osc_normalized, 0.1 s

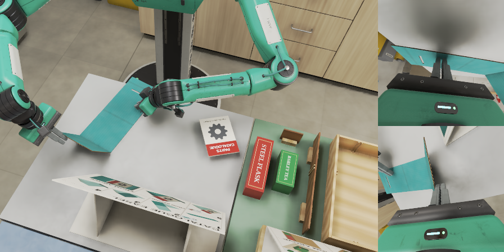R 719 -200 101, -13 37 -92, 90 -35 -27, 3. L 488 -20 17, -24 -60 -77, 93 -37 0, 5. Base. Camera 1236 230 1053, -56 -5 -83, -16 99 5

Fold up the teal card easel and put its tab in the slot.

[-0.035, 0.050, -0.031, -0.005, 0.036, 0.002, 0.79, 0.000, 0.002, -0.001, -0.043, 0.009, 0.007, 0.87, 0.000, 0.000, 0.000]
